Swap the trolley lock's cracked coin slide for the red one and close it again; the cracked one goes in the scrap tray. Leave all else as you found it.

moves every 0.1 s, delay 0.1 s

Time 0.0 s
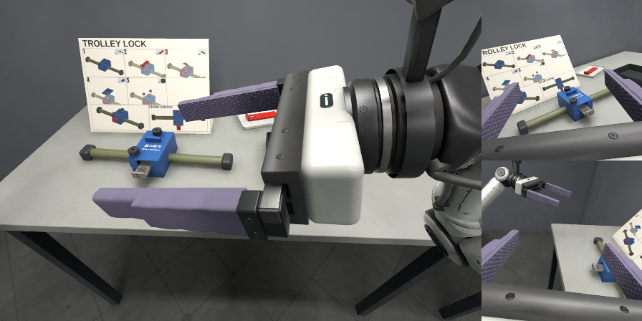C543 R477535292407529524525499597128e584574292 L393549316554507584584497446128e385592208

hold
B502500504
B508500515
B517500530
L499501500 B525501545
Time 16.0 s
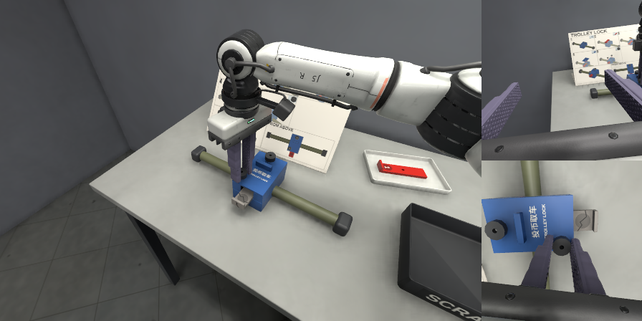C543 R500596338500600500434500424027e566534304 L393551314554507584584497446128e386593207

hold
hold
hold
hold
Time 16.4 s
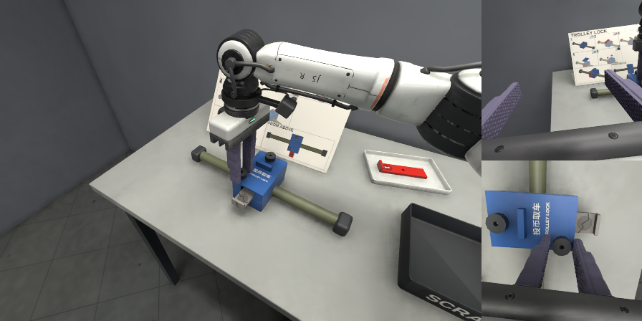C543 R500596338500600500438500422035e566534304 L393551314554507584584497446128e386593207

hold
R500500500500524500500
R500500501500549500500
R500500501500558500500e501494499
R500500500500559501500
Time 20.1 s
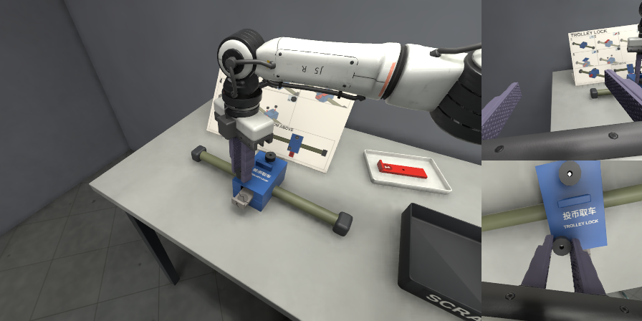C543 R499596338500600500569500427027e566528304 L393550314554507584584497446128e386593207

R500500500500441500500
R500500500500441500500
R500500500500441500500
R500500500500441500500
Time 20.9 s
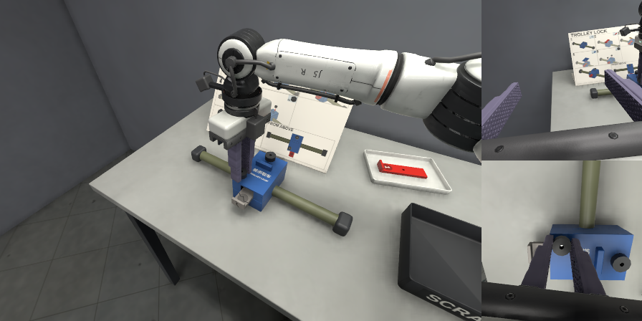C543 R499596338500600500557500582027e566531304 L393550314554507584584497446128e386593207

R500500500500441500500
R500500500500441500500
R500500500501441500500
R500500500501441500500
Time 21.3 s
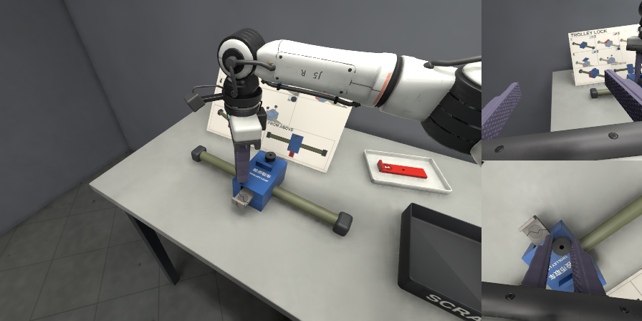C543 R499596338500600500472500596027e566532304 L393550314554507584584497446128e386593207

R500500500500441500500
R500500500500441500500
R500500500501441500500
R500500500500441500500
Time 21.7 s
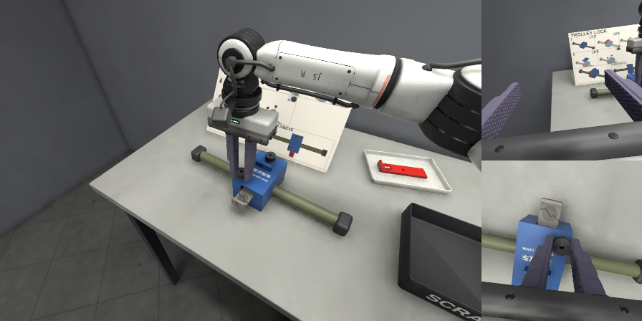C543 R499596338500600500408500539027e566533304 L393550314554507584584497446128e386593207

R500500500500441500500
R500500500500441500500
R500500500500441500500
R500500500500445500510
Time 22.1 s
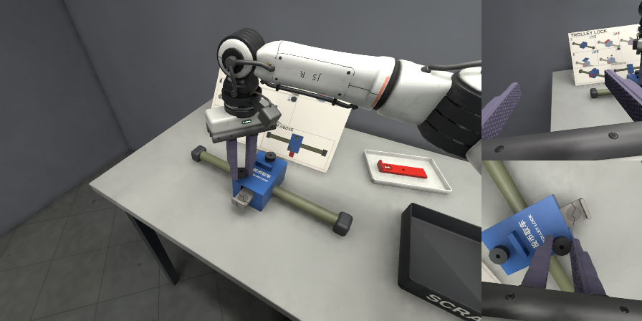C543 R499596338500600500412500453027e566534304 L393550314554507584584497446128e386593207

R500500500500465500508
hold
R500499500500498500500
hold
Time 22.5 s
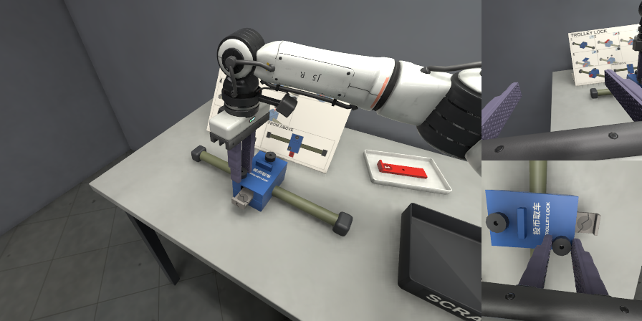C543 R499596338500600500439500421035e566534304 L393550314554507584584497446128e386593207

hold
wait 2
R500501500500525500500
R500501500500549500500e500497500
R500500500500558500500
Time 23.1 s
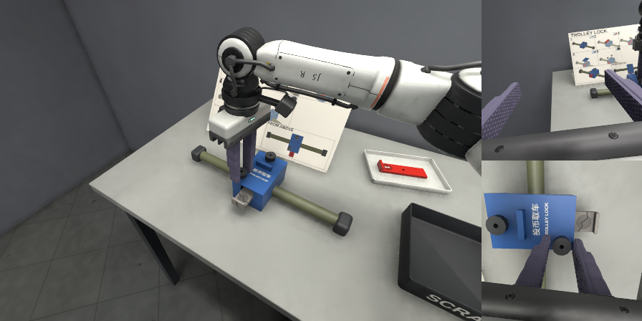C543 R499596338500600500428500431035e566534304 L393550314554507584584497446128e386593207

R500499501500559500500
R500500500500559500500
R500500500500559500500
R500500500500559500500
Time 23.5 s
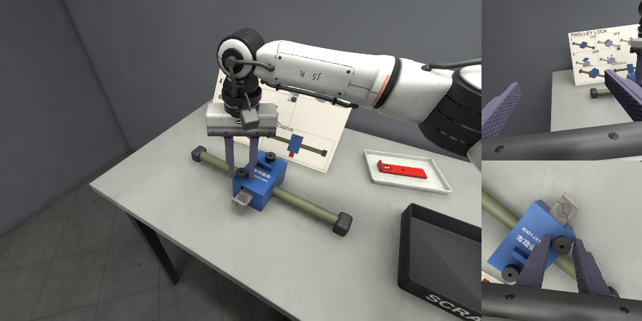C543 R499596338500600500401500512035e566533304 L393551314554507584584497446128e386593207

R500500500500559500500
R500500500500558500500
R500500500500558500500
R500500500500559500500
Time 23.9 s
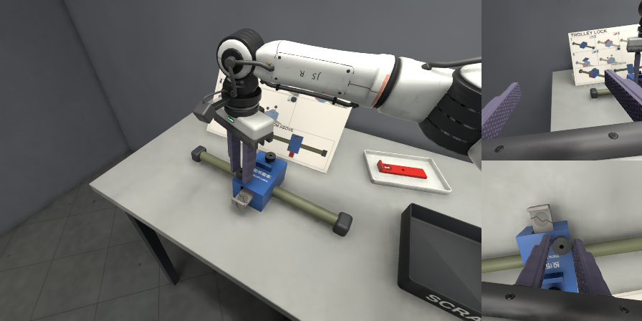C543 R499596338500600500446500584035e566533304 L393551314554507584584497446128e386593206

R500500500501559500500e502495499
R500500500501559500500
R500500500500559501500
R500500500500559501500
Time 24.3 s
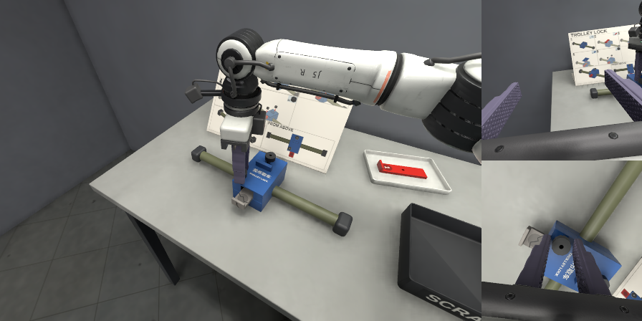C543 R499596338501600500531500595035e566531304 L393551314554507584584497446128e386593207

R500500500500559500500
R500500500500559500500
R500500500500558500500
R500500500500558500500
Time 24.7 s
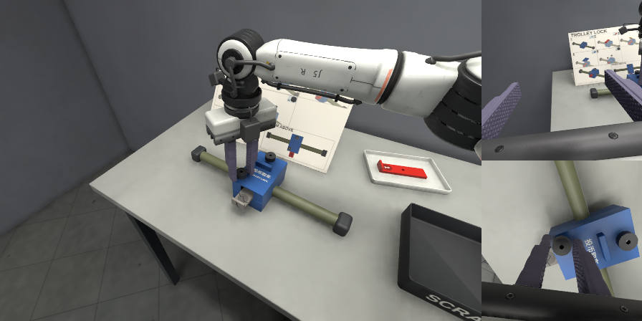C543 R499596338500600500594500535035e566531304 L393551314554507584584497446128e386593207

R500500500500559500500
R500500500500559500500e500493499
R500500500500559500500
R500500500500559500500
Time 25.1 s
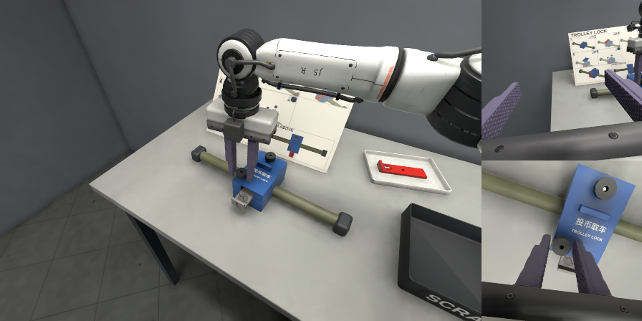C543 R499596338500600500587500450035e566529304 L393551314554507584584497446128e386593207

R500500500500559500500
R500500500500559500500
R500500500500554500488
R500500500500534500500
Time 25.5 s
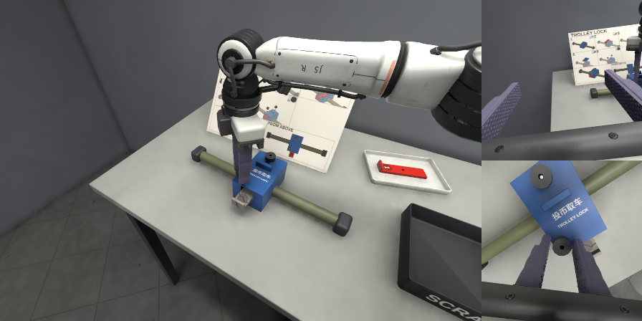C543 R499596338500600500516500401035e566527303 L393551314554507584584497446128e386593207

hold
hold
R500500500500496500500
R500500500500475500500
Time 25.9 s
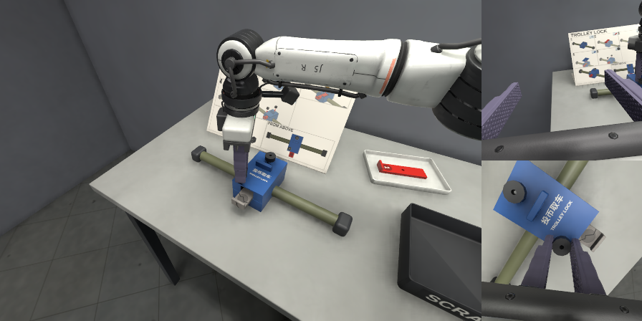C543 R499596338500600500486500401027e566526303 L393551314554507584584497446128e386593207

R500500500500453500495
R500500500500443500500
R500500500500441500500
R500500500500441500500
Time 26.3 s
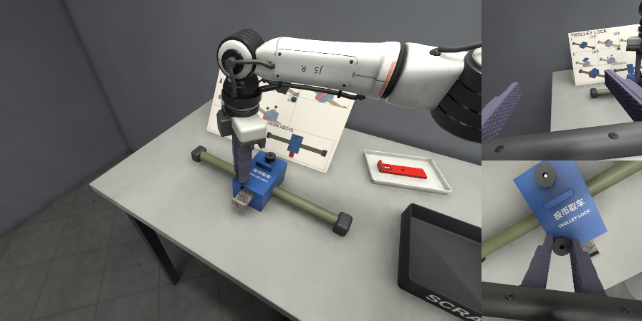C543 R499596338500600500543500410027e566528304 L393551314554507584584497446128e386593206

R500500500500441500500
R500500500500441500500
R500500500500441500500
R500500500500441500500
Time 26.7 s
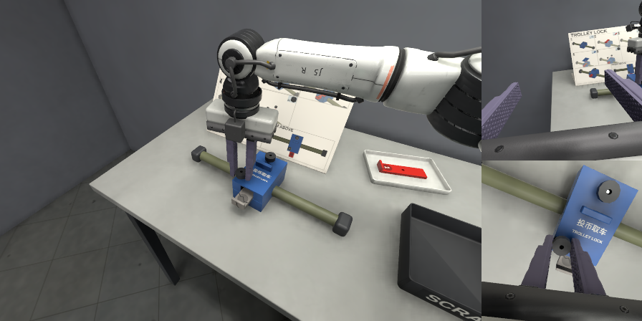C543 R499596338500600500597500476027e566529304 L393551314554507584584497446128e386593206

R500500500500441500500
R500500500500441500500
R500500500500441500500
R500500500500441500500
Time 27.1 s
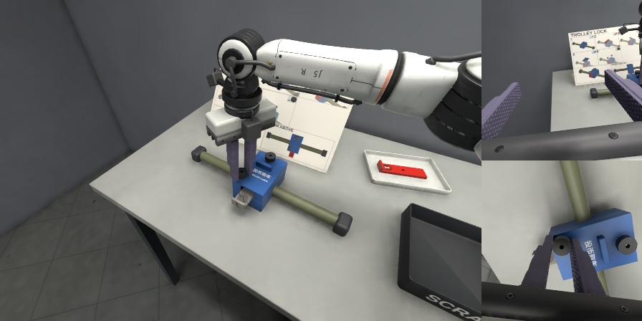C543 R499596338500600500580500560027e566531304 L393551314554507584584497446128e386593206

R500500500500441500500
R500500500501441500500
R500500500501441500500
R500500500500441500500
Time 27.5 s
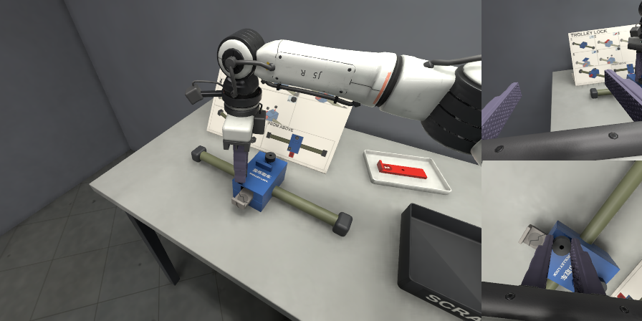C543 R499596338500600500503500600027e566532304 L393551314554507584584497446128e386593207

R500500500500441500500
R500500500500441500500
R500500500500441500500
R500500500501441500500
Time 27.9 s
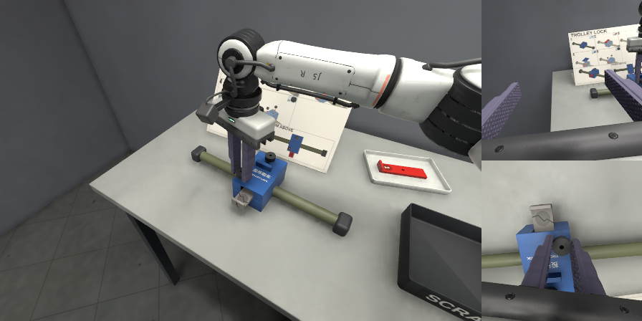C543 R499596338500600500425500566027e566533304 L393551314554507584584497446128e386593207

R500500500500441500500
R500500500500441500500
R500500500500441500500
R500500500500441500500
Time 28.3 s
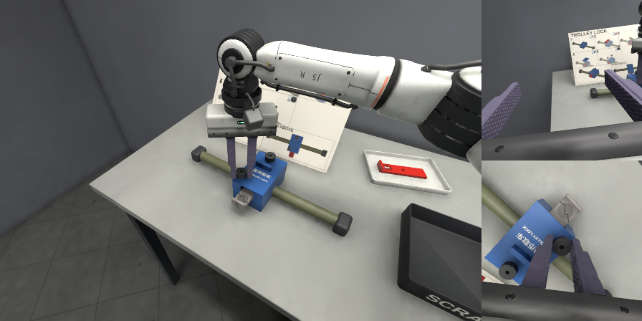C543 R499596338500600500401500483027e566534304 L393551314554507584584497446128e386593207

R500500500500445500510
R500500500500466500508
R500499500500488500500
hold
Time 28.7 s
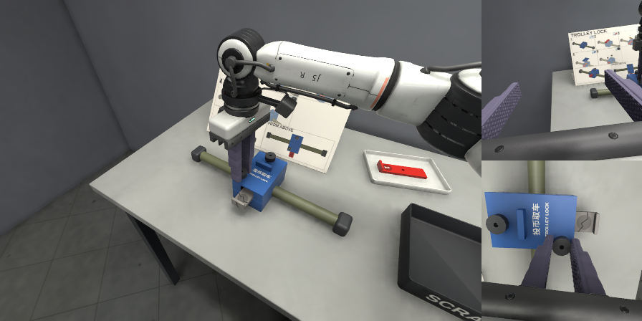C543 R499596338500600500438500421027e566534304 L393551314554507584584497446128e386593207

hold
hold
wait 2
R500501500500524500500
R500501501500549500500
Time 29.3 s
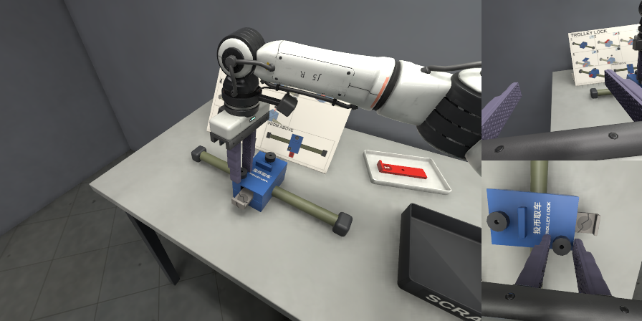C543 R499596338500600500440500420035e566534304 L393551314554507584584497446128e386593207

R500500500500558500500
R500500500500558500500
R500500500500558500500e502495499
R500500500500559500500
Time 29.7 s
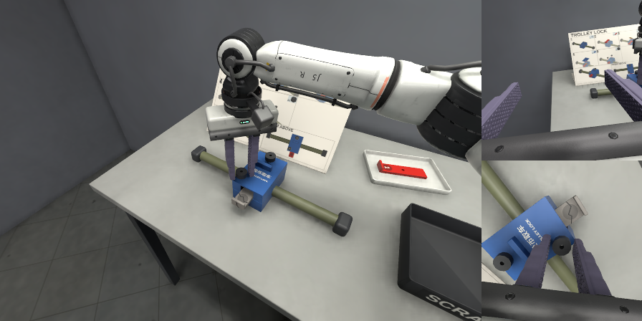C543 R499596338500600500401500487035e566534304 L393551314554507584584497446128e386593207

R500500500500559500500
R500500500500559500500
R500500500500559500500
R500500500500558501500
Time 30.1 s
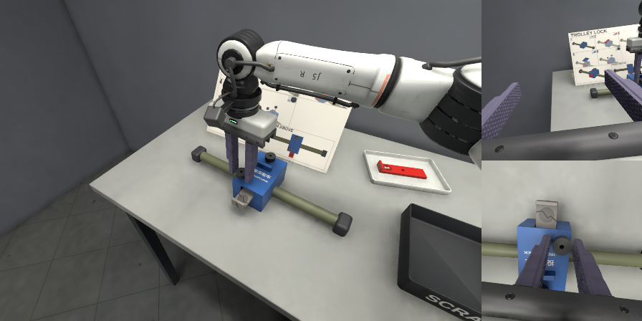C543 R500596338500600500428500569035e566533304 L393551314554507584584497446128e386593206

R500500500500558501500
R500499500500559500500
R500500500500559500500
R500500500500558500500
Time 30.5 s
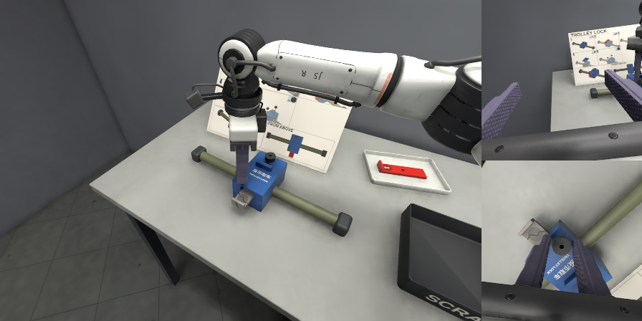C543 R499596338500600500507500600035e566532304 L393551314554507584584497446128e386593206

R500500500500558500500
R500500500500559500500
R500500500500559500500
R500500500500554500488e500494499
